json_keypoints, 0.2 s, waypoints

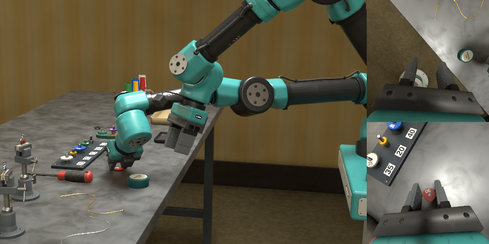R 812 111 22, 42 -59 -69, -82 -58 0, 31. L 591 350 149, 28 22 -93, 61 -79 0, 44. Camera 331 1778 550, 17 -96 -23, -98 -17 1
{"right": {"points": [762.1, 181.4, 105.1, 833.1, 125.5, 22.0, 791.5, 96.0, 22.0]}, "left": {"points": [557.0, 323.2, 261.3, 610.7, 324.3, 149.3, 571.4, 374.8, 149.3]}}

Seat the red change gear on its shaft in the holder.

{"right": {"points": [763.4, 178.9, 119.8, 832.2, 122.2, 36.5, 795.8, 95.7, 36.6]}, "left": {"points": [557.1, 322.8, 261.5, 610.8, 324.0, 149.5, 571.4, 374.5, 149.5]}}
